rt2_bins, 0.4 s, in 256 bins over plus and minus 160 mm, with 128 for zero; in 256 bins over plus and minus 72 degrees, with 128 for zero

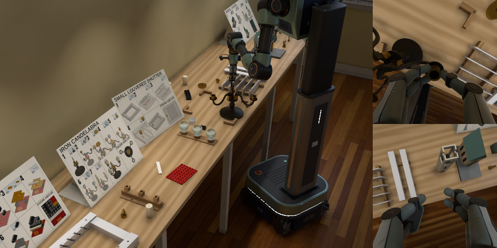R 464 -216 280, 35 2 -94, 32 -94 10, 35, tips 0 -26 146, 12 26 147, -12 25 146. L 271 292 177, -3 3 -100, 81 -58 -5, 16, tips 0 18 145, 12 -16 146, -12 -15 146. Base. Camera -1657 1853 1424, 71 -46 -54, -54 -84 0

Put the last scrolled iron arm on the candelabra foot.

0 128 128 128 128 128 128 185 128 128 128 128 128 128 128 128 128 127 129 119 128 128 128 252 128 128 128 128 128 128 128 128 128 128 128 128
